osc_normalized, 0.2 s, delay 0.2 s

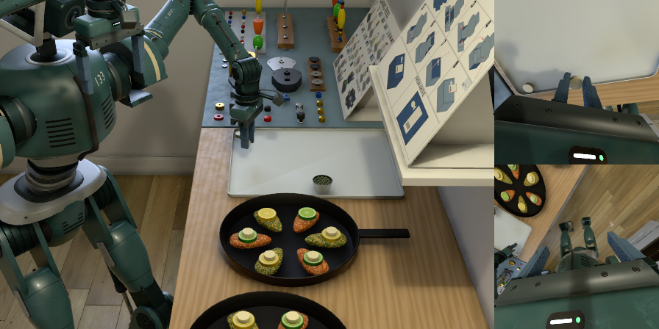R 346 -67 475, 0 0 -100, 0 -100 0, 110. L 219 445 64, 1 0 -100, 29 -96 0, 24. Base. Camera 1304 -783 1014, -56 63 -53, 75 66 -1

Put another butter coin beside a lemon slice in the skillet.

[0.000, 0.000, 0.000, 0.000, 0.000, 0.000, -1.00, 0.211, -0.169, 0.010, 0.000, 0.000, 0.000, 0.59, 0.000, 0.000, 0.000]
